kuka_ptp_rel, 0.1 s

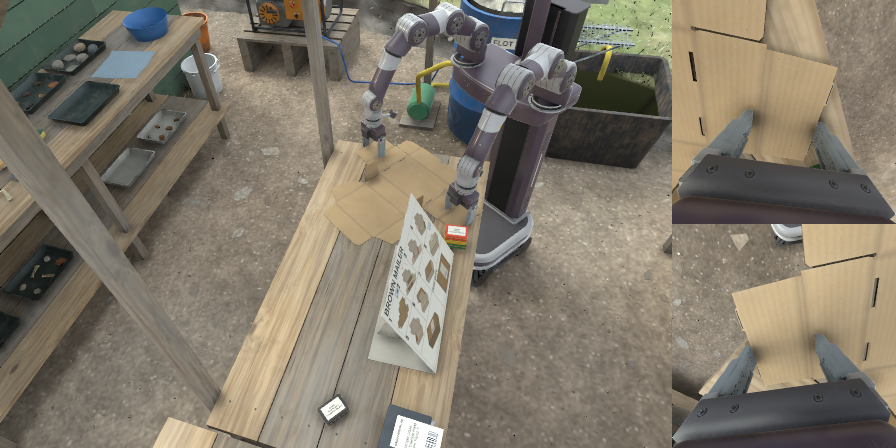R joints 5 52 20 77 4 29 -10, 522 -220 17, 3 3 -100, -2 100 3, 83. L joints 7 49 25 76 4 29 -10, 515 239 17, 3 -3 -100, -2 100 -3, 84. Torso joints 779. Base. Camera 1428 930 1288, -33 -56 -76, -80 59 -8

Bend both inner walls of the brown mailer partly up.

R: PTP_REL {A1 -0.23, A2 -1.86, A3 -0.14, A4 1.07, A5 0.92, A6 0.88, A7 -0.50}
R: GRIP(79.7)
L: PTP_REL {A1 -0.35, A2 -1.69, A3 -0.38, A4 0.85, A5 0.43, A6 1.34, A7 -0.12}
L: GRIP(80.5)
